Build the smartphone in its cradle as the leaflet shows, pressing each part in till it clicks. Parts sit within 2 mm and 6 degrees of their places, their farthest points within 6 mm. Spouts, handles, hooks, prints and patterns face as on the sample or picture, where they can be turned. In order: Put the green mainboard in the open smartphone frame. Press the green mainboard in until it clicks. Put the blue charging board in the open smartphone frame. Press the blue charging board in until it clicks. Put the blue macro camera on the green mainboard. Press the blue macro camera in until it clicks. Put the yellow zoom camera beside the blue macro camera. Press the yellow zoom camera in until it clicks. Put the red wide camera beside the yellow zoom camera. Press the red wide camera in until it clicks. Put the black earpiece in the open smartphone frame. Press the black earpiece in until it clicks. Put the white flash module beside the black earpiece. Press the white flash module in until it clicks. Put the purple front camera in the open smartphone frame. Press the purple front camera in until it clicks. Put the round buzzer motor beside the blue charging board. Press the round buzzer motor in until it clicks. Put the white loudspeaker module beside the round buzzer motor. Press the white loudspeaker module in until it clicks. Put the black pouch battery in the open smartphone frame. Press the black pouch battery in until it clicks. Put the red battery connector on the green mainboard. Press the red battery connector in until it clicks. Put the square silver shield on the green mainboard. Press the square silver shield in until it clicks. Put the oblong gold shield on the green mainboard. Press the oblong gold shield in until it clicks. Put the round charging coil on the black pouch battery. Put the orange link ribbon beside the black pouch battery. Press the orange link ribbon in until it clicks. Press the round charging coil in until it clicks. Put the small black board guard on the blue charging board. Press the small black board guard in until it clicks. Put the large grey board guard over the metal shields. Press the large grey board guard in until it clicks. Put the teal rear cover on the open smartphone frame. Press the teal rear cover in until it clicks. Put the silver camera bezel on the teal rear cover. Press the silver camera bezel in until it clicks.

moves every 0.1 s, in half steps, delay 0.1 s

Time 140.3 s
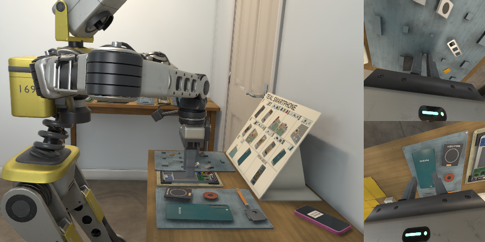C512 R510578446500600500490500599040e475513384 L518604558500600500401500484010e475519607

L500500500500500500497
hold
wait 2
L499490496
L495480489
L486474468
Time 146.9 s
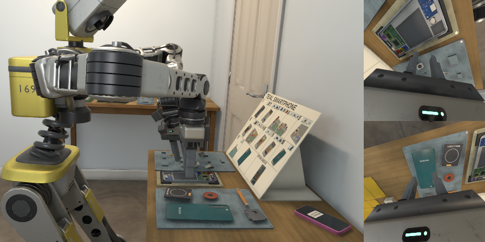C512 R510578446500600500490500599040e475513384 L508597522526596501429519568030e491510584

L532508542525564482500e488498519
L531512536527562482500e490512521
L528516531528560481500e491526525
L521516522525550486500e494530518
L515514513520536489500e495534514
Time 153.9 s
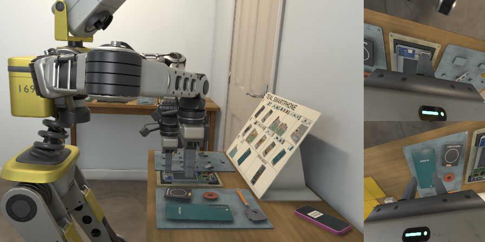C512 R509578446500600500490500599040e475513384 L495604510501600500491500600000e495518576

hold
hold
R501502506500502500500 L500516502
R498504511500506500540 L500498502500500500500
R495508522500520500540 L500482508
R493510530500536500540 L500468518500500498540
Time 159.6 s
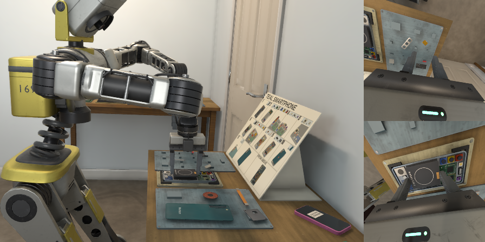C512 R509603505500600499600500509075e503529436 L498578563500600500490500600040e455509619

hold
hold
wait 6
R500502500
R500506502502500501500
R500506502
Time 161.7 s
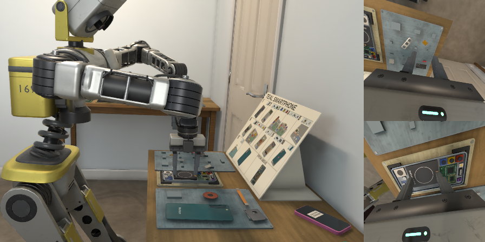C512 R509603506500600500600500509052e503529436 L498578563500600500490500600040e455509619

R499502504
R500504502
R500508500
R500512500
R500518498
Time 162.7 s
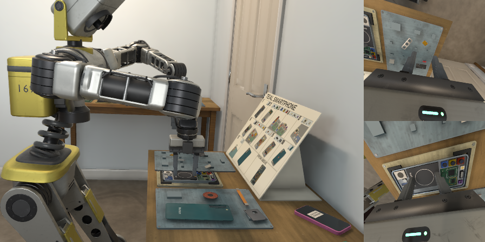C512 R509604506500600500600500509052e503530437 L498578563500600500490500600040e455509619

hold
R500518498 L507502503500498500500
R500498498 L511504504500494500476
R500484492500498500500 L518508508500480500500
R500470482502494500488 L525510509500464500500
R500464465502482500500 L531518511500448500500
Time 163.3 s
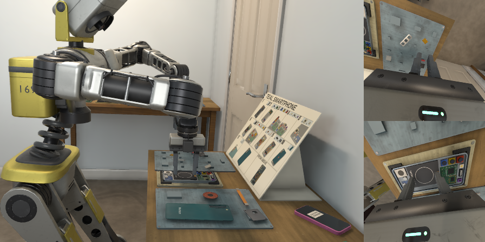C512 R509602505500600500599500510052e503529437 L501580564500600500479500598016e456509619

R502464448500468500500 L536526514500438500500
R503464432500452500500 L536532514500432500500e519502492
R502462419500440500500e484464424 L534534513500430500500e519502492
R502464413498434500500 L533534511500430498500e520504489
R502466411498434500500 L529536512500430500500
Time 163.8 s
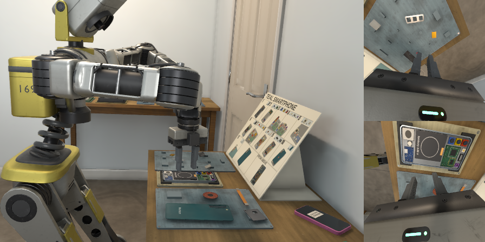C512 R509591485500600500583500555040e499520416 L511588568500600500422500563016e462511616

R502468411498434500500 L527540510500432500500
R502470411500434500500 L525540509500432500500
R502472411500434500500 L518538508500430500500
R502472411498434500500 L514536507502432500500
R501476418498432500500 L509530504501444498500
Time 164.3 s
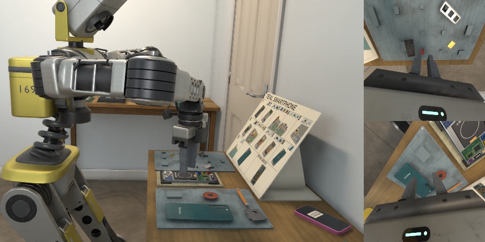C512 R510582461500600500536500593040e486516393 L517599570499600500400499502016e467515613

R502480428498434500500e451490448 L504522501500458498500
R501484444498446500500e463490465 L502514500500474500500
R501488461498460500500 L500508500500488500500
R500494473500476500500
R501496485500488500500
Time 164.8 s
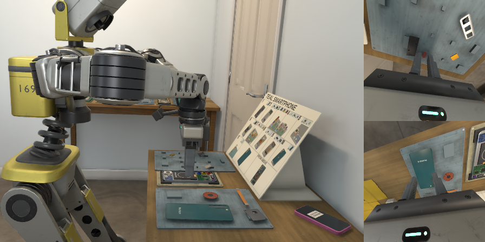C512 R510578447500600500493500600040e477514385 L518602570500600500402500480016e468516613

R501498494
hold
hold
L502506500500502500500
L502512500500504500500
L500512500
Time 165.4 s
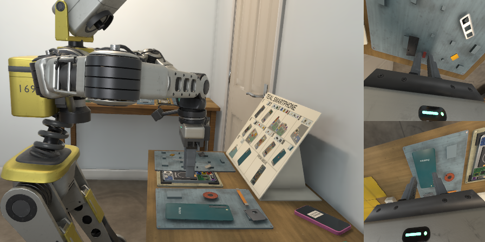C512 R510578446500600500490500599040e475514383 L518603570500600500402500481016e468516613

L500510500
hold
hold
hold
L500500500500500500497
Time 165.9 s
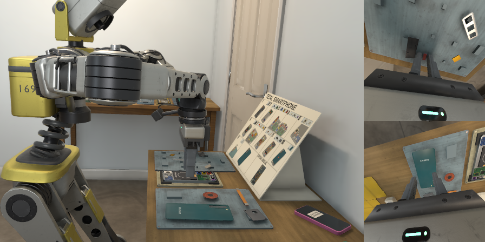C512 R510578446500600500490500600040e475514383 L518605570500600500402500482016e469517612

L500500500500500500496
hold
L500500500500500500497
hold
L500500500500500500497
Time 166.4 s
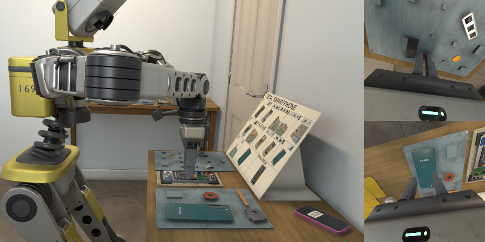C512 R510578446500600500490500600040e475514383 L518605570500600500402500482008e469517612

hold
hold
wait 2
L501492496
L501482487
L502474467500502500500
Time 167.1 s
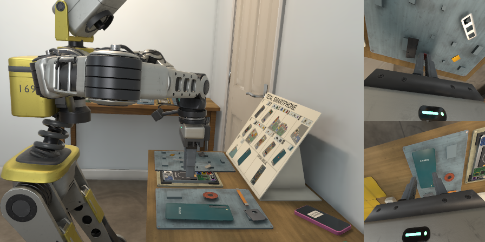C512 R510578446500600500490500600040e475514383 L518604570500600500402500482006e469517612

L504472446e529482475
L505476425500502500500e541482464
L505482408500504500500e549486454
L506488402500504500500
L507492400500504500500
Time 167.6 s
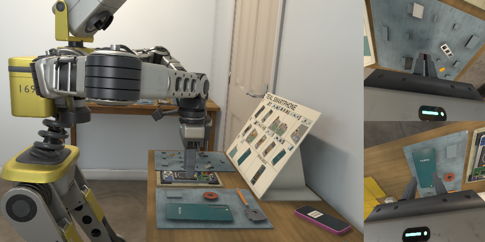C512 R510578446500600500490500600040e475515383 L519597548500600500401500485006e480513601

L507496400498504500500
L508500402498504500500
L506504402500504500500
L506506404500504500500
L506510412500504500500e533506422
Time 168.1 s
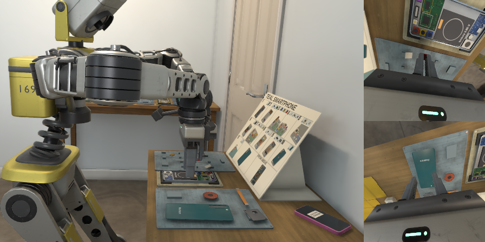C512 R510578446500600500490500600040e475515383 L520597523500600500401500488006e491514585

L505514423500504500500
L505516441
L503518460
L501516479498502499500
L500512492
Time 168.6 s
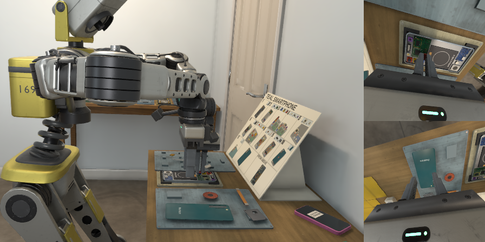C512 R510578446500600500490500600040e475515383 L521602507499600500400499491006e497518568

hold
L500502500
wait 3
L500504500
L500508500
L498508500
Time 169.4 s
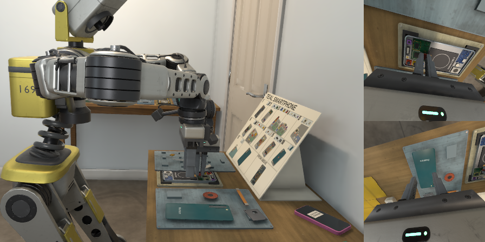C512 R510578446500600500490500600040e475515383 L521603506500600500400500491006e497519568

L500504500
L500502500
hold
hold
L500502500500500500504
hold
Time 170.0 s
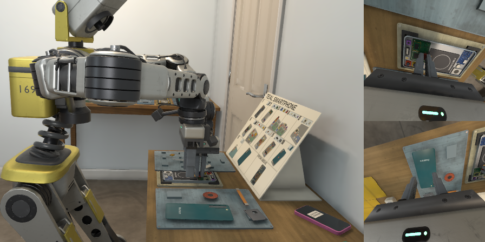C512 R510578446500600500490500600040e475515383 L521604506500600500400500491006e497519568

L500498500
L500492500
L500488500
L502494500
L502500500500500500490
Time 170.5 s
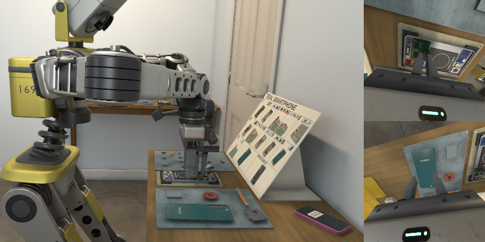C512 R510578446500600500490500600040e475515383 L521602506500600500400500491010e497519568

L500504500
L500506500
L500510500
L500514500
L500520502
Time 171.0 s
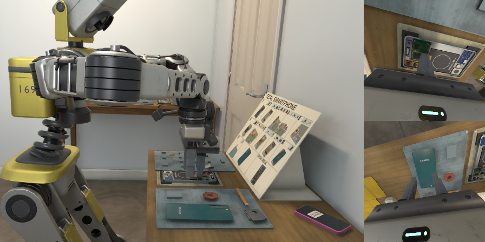C512 R510578446500600500490500600040e475515383 L521604506500600500400500491000e497519568

L500528502
L500538502
L499542504
hold
hold
hold
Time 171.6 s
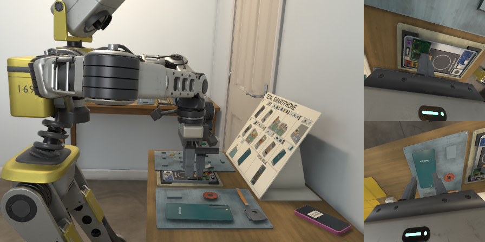C512 R509578446501600500490500600040e475515383 L521604506501600499400501491000e497520568

hold
L500520502
L500500502500500500500
L500488502500498498500
L501480504500494498530
L503476512499482494500
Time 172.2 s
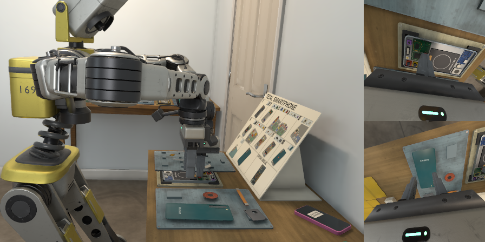C512 R510578446500600500490500600040e475515383 L521603506501600499400501491000e497519568

L505478521500466492500
L506480534499450488500
L508484541498438484500
L510490545496434482500e487476532
L511496547494432483500
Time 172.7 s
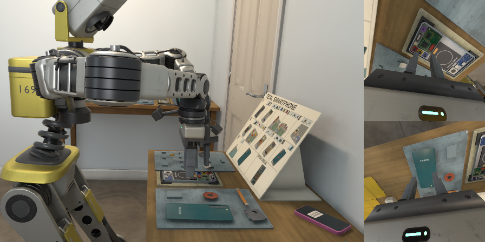C512 R510578446500600500490500600040e475515383 L523598513510599500411510456030e495514575

L511500547490432482500
L511504547488432482500
L513508546488434482500
L512512542485434481500
L513516536481434482500
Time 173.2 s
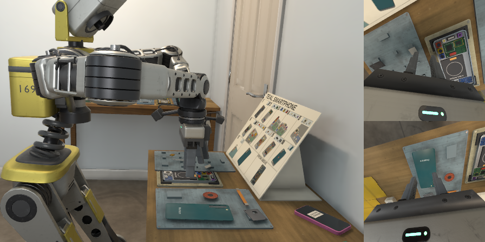C512 R510578446500600500490500600040e475515383 L526598526526596503457514411030e490512586

L513518530481438482500
L511518520484448483500e494522512
L509516512487460487500
L505512505492476492500
L504508501495490497500
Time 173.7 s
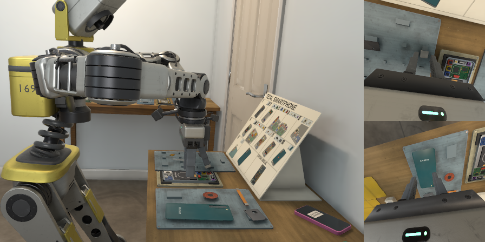C512 R510578446500600500490500600040e475514383 L529602533539592505509501400030e488518591

hold
hold
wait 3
L502504500
L504510499500500502500
L504512499
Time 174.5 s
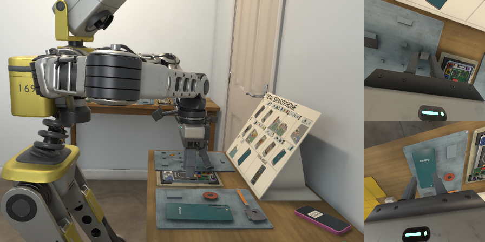C512 R510578446500600500490500600040e475514383 L530603533540591505514499401030e488520592

L504510499
hold
hold
hold
L500500500500500500497
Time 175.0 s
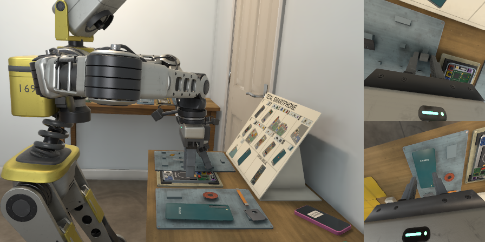C512 R510578446500600500490500600040e475514383 L531605533540592505514499401030e488521591

L500500500500500500496
hold
L500500500500500500497
hold
L500500500500500500497
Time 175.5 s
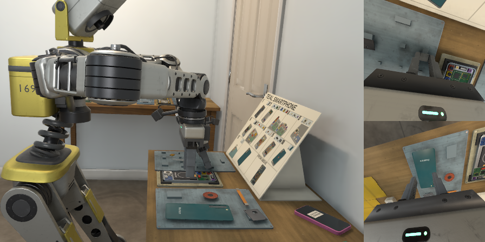C512 R510578446500600500490500600040e475514383 L531605533540592505514499401023e488521591

hold
hold
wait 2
L500496500500502502500
L500488498502506501500
L499480494507518504500
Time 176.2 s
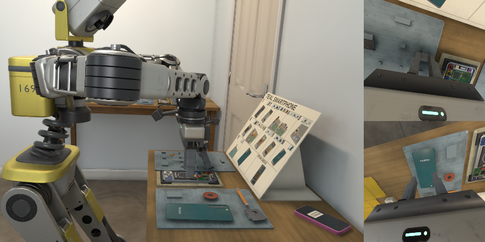C512 R510578446500600500490500600040e475514383 L531605533539592505512500401021e488521591

L497474486511532510500
L496472474516546515500
L494474464519558518500e515466468
L494480456517564521500e519472457
R500500500 L493488454515564521500
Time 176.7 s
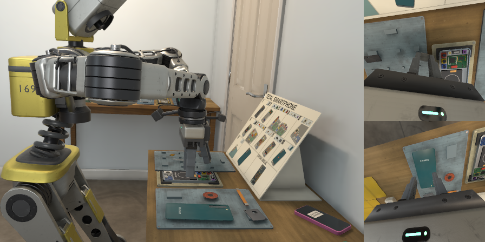C512 R510578446500600500490500600040e475515383 L529598525527596503466513407021e491512584

L491494453515566519500
L491498453512568518500
L491504453508568519500
L492510455506566517500
L493516461504566518500
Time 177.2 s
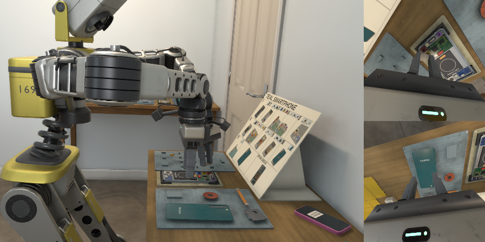C512 R510578446500600500490500600040e475515383 L527598512511599501416510447021e495514573

L495518468504566516500
L497518480501556512500
L497518488500544510500
L499512496499526506500
L500508498500510502500
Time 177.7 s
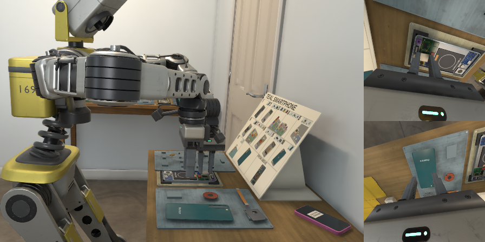C512 R510578446500600500490500600040e475515383 L526602507500600500401500489021e497519568

L500504500500502500500
L500502500
hold
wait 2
L500502500
L500506500502500500500
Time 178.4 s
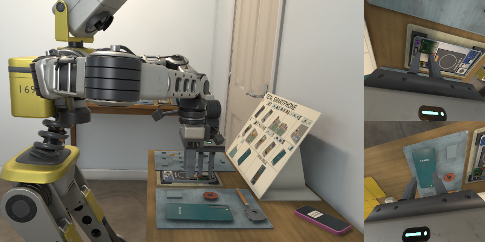C512 R510578446500600500490500600040e475515383 L526603507500600500400500491021e497520567

L500508500
hold
L500502502
hold
hold
